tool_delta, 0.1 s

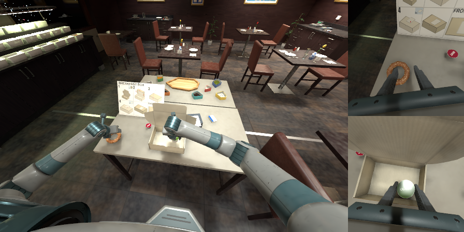R 8 677 447, 5 94 34, 99 0 -14, 55. L -424 684 502, -12 82 56, 98 0 21, 55. Base. Camera 1579, 0 72 69, 100 0 0

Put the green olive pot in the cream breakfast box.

R481502532500501500496 L500500500 B500500500
